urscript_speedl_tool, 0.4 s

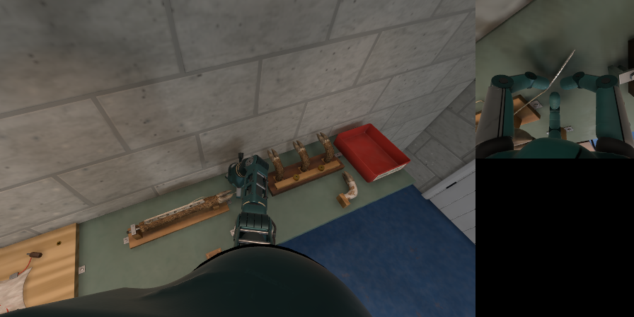R 7 847 457, 0 100 1, 83 1 -56, 21, tips 0 -19 137, 16 9 136, -16 9 136. Base. Head 17 54. Camera 860, 0 81 59, 100 0 0

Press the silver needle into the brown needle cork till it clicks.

speedl(in_tool([-0.009, -0.004, 0.002, -0.01, 0.00, -0.07]), a=5)
rq_move(219)
set_thumb([0.000, 0.000, 0.000])
set_index([0.000, 0.000, 0.000])
set_middle([0.000, 0.000, 0.000])
set_base([0.000, 0.000, 0.000])
set_head([0.00, 0.00])
